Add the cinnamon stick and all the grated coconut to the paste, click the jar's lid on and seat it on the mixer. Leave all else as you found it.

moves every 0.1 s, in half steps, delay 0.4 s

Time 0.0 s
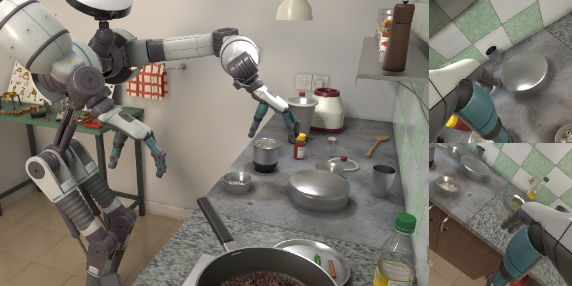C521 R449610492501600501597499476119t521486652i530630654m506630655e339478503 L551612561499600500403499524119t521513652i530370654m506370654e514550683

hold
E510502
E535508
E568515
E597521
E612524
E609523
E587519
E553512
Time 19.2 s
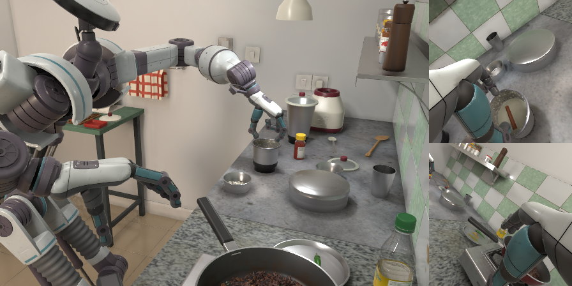C521 R467595405546588515584452526119t521486652i530630654m506630655e335492409 L550623586500600500407500536039t521483645i522401646m508445588e464562693

L498466496498500500500
L489454482488500503500
L476454467478500507500
L466466458472500511500
L462482452468500511500
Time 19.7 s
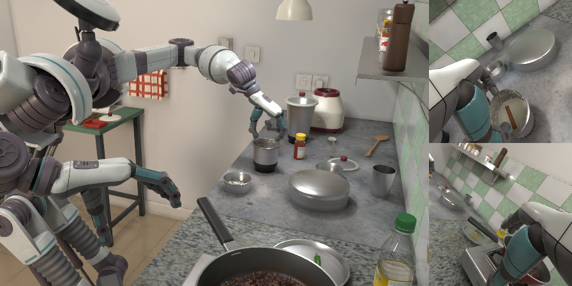C521 R467596405545588515584452526119t521486652i530630654m506630655e335492409 L550622586500600500407500536040t522483645i522401646m508445593e464562693

L460498450467500514500e484510511
L456512450465500514500e482512509
L454526452465500514500e480520511
L452538454465500514500e480526511
L454550458467500514500e482530511
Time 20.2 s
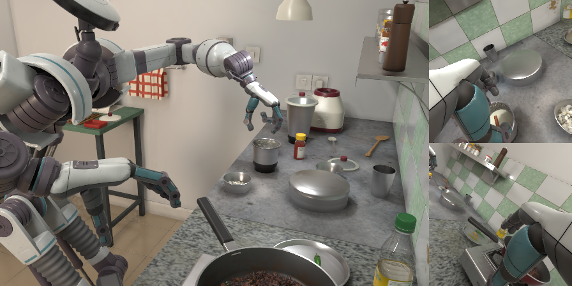C521 R467595405546588515584452526119t521486652i530630654m506630655e335492409 L543612576493598481407501536040t522483645i522401646m508445593e461562694

L462546466470500511500
L471542475478500509500
L481530483486500507500
L490516490492500502500
hold
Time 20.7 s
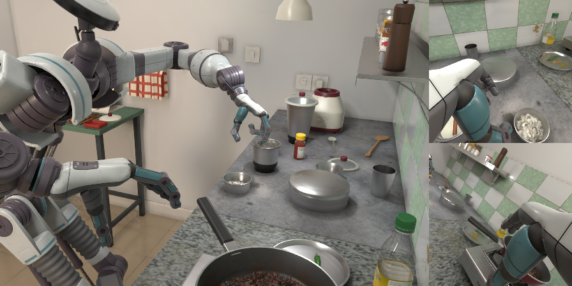C521 R467596405546588515584452526119t521486652i530630654m506630655e335492409 L530618562482586452407500536040t522483645i522401646m508445593e457567697

hold
hold
Lt500501500i500499501m500500501
Lt501507504i501493505m499499514
Lt500517507i504480508m498486538
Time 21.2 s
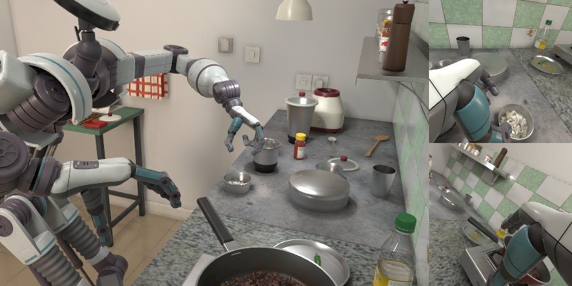C521 R467596405545588515584452526119t521486652i530630654m506630655e335492409 L525625557478579443407500536040t522483645i522401646m508445593e456571697

Lt500522507i505478507m498451556
Lt499521503i506482503m498435547
Lt500513500i505492500m499446523
Lt500507499i503494499m500472504
Lt500504499m500484499
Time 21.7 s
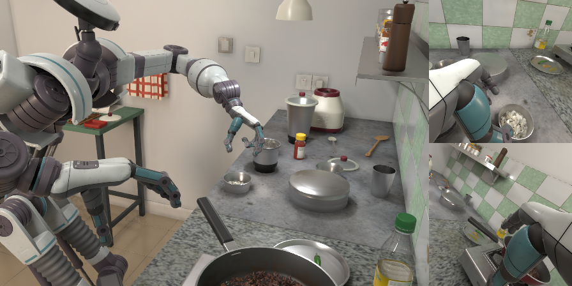C521 R467595405546588515584452526119t521486652i530630654m506630655e335492409 L525625557478579443407500536052t523491649i523392652m508444609e456571697

hold
Lt499498501i500502501m500496500
Lt500499500i500499500m500499500
hold
hold
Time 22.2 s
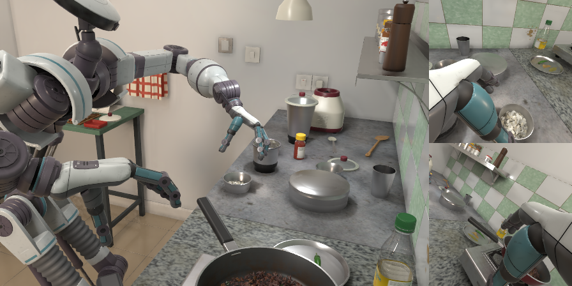C521 R467595405546588515584452526119t521486652i530630654m506630655e335492409 L525625557478579443407500536119t522513652i530371654m506376655e456571697

hold
hold
L498514492
L495530482
L493544472
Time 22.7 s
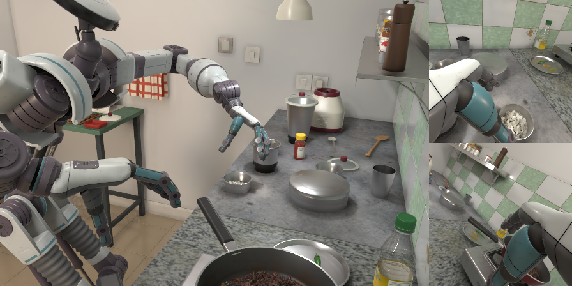C521 R467595405546588515584452526119t521486652i530630654m506630655e335492409 L525625557478579443407500536119t522513652i530373654m506371655e456571697

L490554466
L488558466
L489554468
L489542474e521520483
L491532480500500500500t499496501i500501500m500501500
